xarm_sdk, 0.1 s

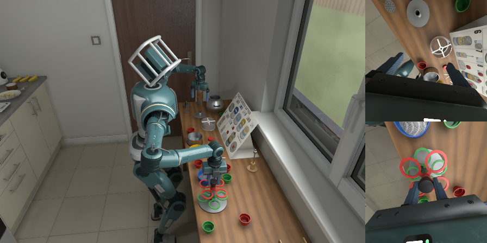R 298 -443 142, 0 0 -100, 100 -2 0, 35. L 349 303 233, 0 1 -100, 77 -64 -1, 110. Base. Camera 80 -1322 1057, 7 85 -53, 99 -10 -3
right.set_servo_cartesian([297.5, -443.1, 141.6, -179.8, -0.1, 88.7])
right.set_gripper_position(267)
left.set_servo_cartesian([349.0, 302.6, 233.4, -179.7, -0.3, 50.4])
left.set_gripper_position(850)
base.move(0.0, 0.0, 0.0)

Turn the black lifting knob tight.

right.set_servo_cartesian([298.1, -442.2, 141.6, -179.8, -0.1, 58.7])
right.set_gripper_position(245)
left.set_servo_cartesian([349.3, 302.8, 233.2, -179.7, -0.3, 50.4])
base.move(0.0, -0.1, 0.0)
